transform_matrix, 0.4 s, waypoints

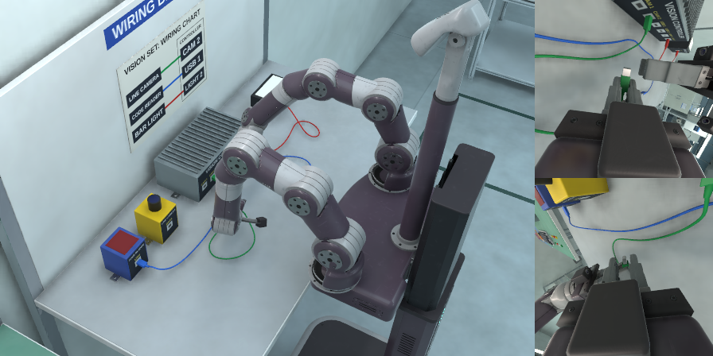R 471 17 926, 0 67 -74, 0 -74 -67, 23. L 434 44 901, 31 -72 -62, -3 -66 75, 14. Base. Camera -241 1128 2312, 33 -62 -71, -87 -49 2
right matrix: 1.000 0.001 -0.004 0.471 0.004 -0.744 0.668 0.017 -0.002 -0.668 -0.744 0.926; gripper: 0.023
left matrix: 0.951 -0.031 0.309 0.434 0.212 -0.662 -0.719 0.044 0.227 0.749 -0.623 0.901; gripper: 0.014
base: 0.000 0.000 0.000

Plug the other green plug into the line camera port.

right matrix: 1.000 0.002 0.025 0.463 -0.011 -0.855 0.519 -0.074 0.022 -0.519 -0.855 0.946
left matrix: 0.950 -0.019 0.310 0.472 0.114 -0.908 -0.404 0.063 0.289 0.419 -0.861 0.907; gripper: 0.000
